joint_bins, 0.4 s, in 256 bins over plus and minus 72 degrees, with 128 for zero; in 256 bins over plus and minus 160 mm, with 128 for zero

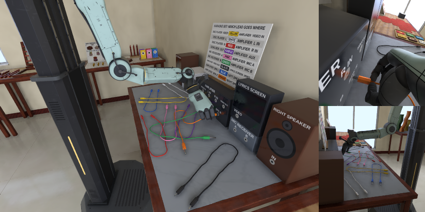R joints -15 5 78 -41 -72 112, 588 0 827, 35 6 -94, 16 -99 0, 0, tips 22 45 128, 26 65 130, 8 52 82, -14 49 74. Torso joints 803. Base. Camera 366 -714 1310, -5 87 -49, 100 3 -6

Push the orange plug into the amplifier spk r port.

128 131 124 128 128 128 0 130 135 124 129 122 124 128 129 124 128 129 125 128 128 128 128
